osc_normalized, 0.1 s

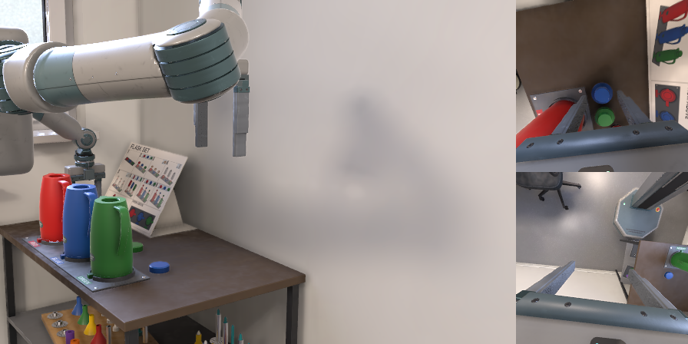R 397 -389 446, 0 0 -100, 0 100 0, 128. L 501 649 68, 0 0 -100, 100 4 0, 73. Base. Camera -243 -1421 626, 57 80 -19, 82 -58 2

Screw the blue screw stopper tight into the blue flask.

[0.000, 0.000, 0.000, 0.000, 0.000, 0.000, -1.00, 0.003, 0.004, -0.058, 0.000, 0.000, 0.000, -0.14, 0.000, 0.000, 0.000]
